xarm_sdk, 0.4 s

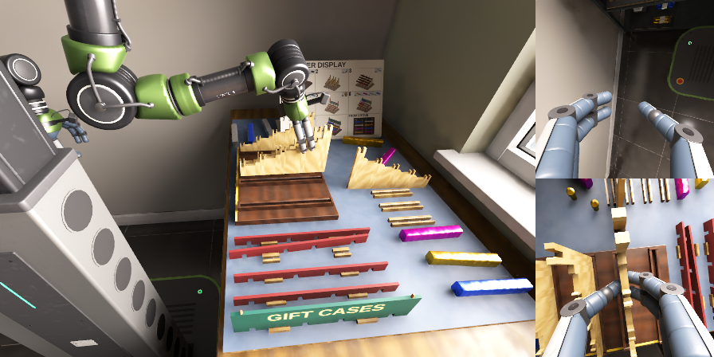R 164 -547 164, -12 -31 -94, -99 4 12, 2, tips 0 -10 144, 12 9 146, -12 9 146. L 303 141 111, 42 -11 -90, -91 -2 -42, 36, tips 0 27 146, 12 -26 147, -12 -26 147. Base. Camera -401 -386 523, 77 -7 -64, -9 -100 1
right.set_servo_cartesian([164.1, -547.0, 164.3, 173.0, -18.2, -90.1])
right.set_gripper_position(14)
right.move_thumb(0.0, -10.1, 143.9)
right.move_index(11.5, 9.0, 146.2)
right.move_middle(-11.5, 9.3, 146.3)
left.set_servo_cartesian([302.8, 141.1, 111.1, -155.0, -6.3, -91.4])
left.set_gripper_position(240)
left.move_thumb(0.0, 27.1, 145.9)
left.move_index(11.5, -25.6, 146.7)
left.move_middle(-11.5, -25.6, 146.7)
base.move(0.0, 0.0, 0.0)

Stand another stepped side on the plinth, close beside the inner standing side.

right.set_servo_cartesian([168.0, -542.9, 151.0, 173.3, -18.0, -90.0])
right.set_gripper_position(0)
right.move_thumb(0.0, 21.2, 123.5)
right.move_index(11.5, -17.0, 131.5)
right.move_middle(-11.5, -16.9, 132.2)
left.set_servo_cartesian([302.7, 140.8, 111.2, -155.0, -6.3, -91.4])
left.set_gripper_position(243)
left.move_thumb(0.0, 27.3, 146.0)
left.move_index(11.5, -25.9, 146.8)
left.move_middle(-11.5, -25.9, 146.8)
